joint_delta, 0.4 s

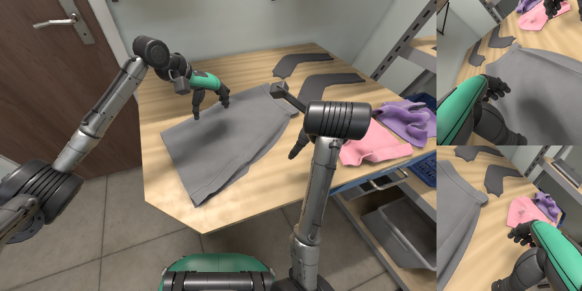R joints 14 -12 -11 139 -45 -108 32, 430 -224 874, 10 2 -99, 64 -76 5, 82, tips 15 -2 124, 21 96 126, 4 96 126, -13 96 122, -27 95 107. L joints 58 24 -37 98 61 -79 -15, 553 22 886, 4 -7 -100, -49 87 -8, 83, tips 15 2 125, 21 -96 126, 4 -96 125, -13 -96 122, -27 -95 107. Torso joints 187. Base. Head 0 42. Camera 166 1 1223, 60 0 -80, 0 -100 0

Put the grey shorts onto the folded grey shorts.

R499500503500502501499499t500500500m500500500r500500500l500501500 L501499499498499500500501t500500500i500500500m500500500r500500500l500498499 B495525464
